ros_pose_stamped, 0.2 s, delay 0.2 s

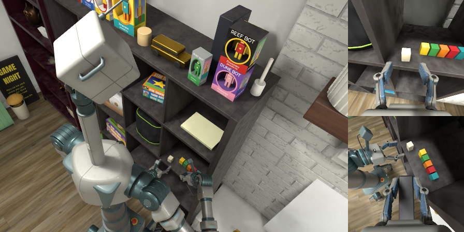R 326 -260 952, 30 50 -81, 85 -52 -1, 36. L 385 -93 822, 92 -8 -38, -8 -100 1, 65. Base. Camera -313 -412 2209, 59 26 -76, 51 -86 10
right_pose: {position: {x: 0.3263, y: -0.2600, z: 0.9524}, orientation: {x: -0.830, y: -0.466, z: -0.267, w: 0.153}}
right_gripper: {position: 0.0363}
left_pose: {position: {x: 0.3852, y: -0.0935, z: 0.8223}, orientation: {x: 0.829, y: -0.029, z: 0.557, w: 0.026}}
left_gripper: {position: 0.0650}
base: {forward: 0.0000, left: 0.0000, turn_left: 0.000}

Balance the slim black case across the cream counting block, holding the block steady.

right_pose: {position: {x: 0.3264, y: -0.2600, z: 0.9525}, orientation: {x: -0.830, y: -0.466, z: -0.267, w: 0.153}}
right_gripper: {position: 0.0000}
left_pose: {position: {x: 0.4119, y: -0.0958, z: 0.8090}, orientation: {x: 0.830, y: -0.033, z: 0.557, w: 0.028}}
left_gripper: {position: 0.0495}
